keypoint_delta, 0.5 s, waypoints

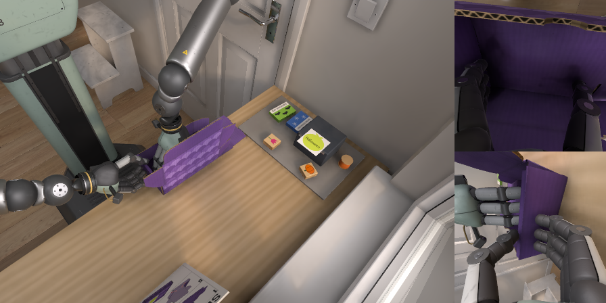R -216 775 451, 73 43 53, -20 88 -44, 22, tips 0 -26 145, 23 16 144, 0 14 144, -23 11 143. L -113 799 491, 6 98 -20, 75 8 65, 126, tips 0 76 145, 23 -71 148, 0 -72 148, -23 -73 147. Base. Camera 1608, 4 83 56, 100 -5 0

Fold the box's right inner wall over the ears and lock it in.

R501508502495515495501489508t500532485i500489496m500494498r500494498 L494501495501500500501501500t500499500i500491496m500495498r500498499 B500500500
